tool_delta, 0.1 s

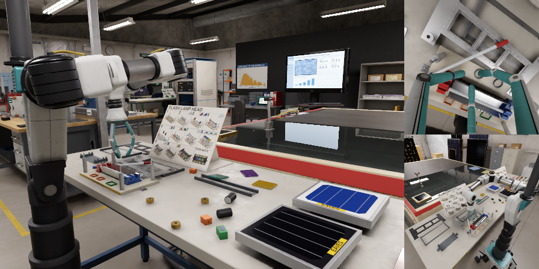R -356 294 1171, 7 100 -3, 71 -7 -70, 32, tips 0 -23 199, 20 11 200, -19 11 200. Base. Camera 374, 0 18 98, 100 2 0

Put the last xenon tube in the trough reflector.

R512483503497495547499t500500500i500500500m500500500 B500500500
